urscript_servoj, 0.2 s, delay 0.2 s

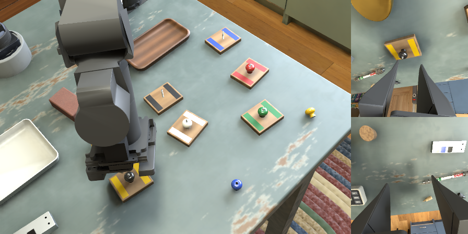R joints 0 30 69 86 88 0, 398 -293 116, -8 3 -100, 0 100 3, 75. L joints 39 36 73 49 89 -3, 426 -2 52, 27 -24 -93, 68 73 1, 38. Camera 708 -130 586, -45 36 -82, 72 69 -9
servoj([0.0042, 0.5211, 1.2030, 1.5013, 1.5368, -0.0003]) # right
rq_move(0) # right
servoj([0.6894, 0.6265, 1.2779, 0.8629, 1.5553, -0.0581]) # left
rq_move(127) # left

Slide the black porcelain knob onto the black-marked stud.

servoj([0.6991, 0.6268, 1.2752, 0.8627, 1.5552, -0.0587]) # left
